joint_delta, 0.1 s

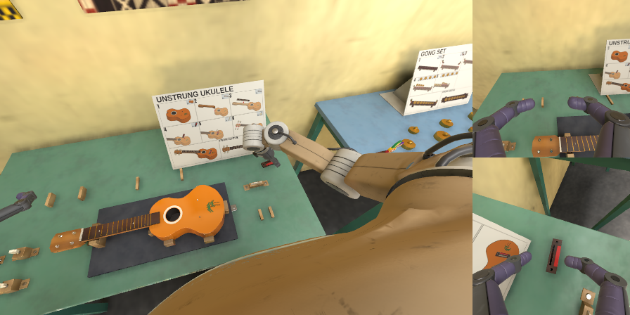R joints 25 21 -30 76 -34 -92 -128, 426 -379 47, 14 -50 -86, -99 -9 -11, 49, tips 0 -39 139, 0 27 131. L joints 1 52 -2 127 -39 -37 162, 472 324 287, 85 -23 -48, -26 -97 0, 47, tips 0 32 130, 0 -31 131. Torso joints 677. Base. Head -28 54. Camera 79 -33 685, 51 -28 -81, -47 -88 0

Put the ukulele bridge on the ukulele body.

R544449546376517488485488t500509491i500498499 L498500501501501501499501t500501501i500500500 B500500500
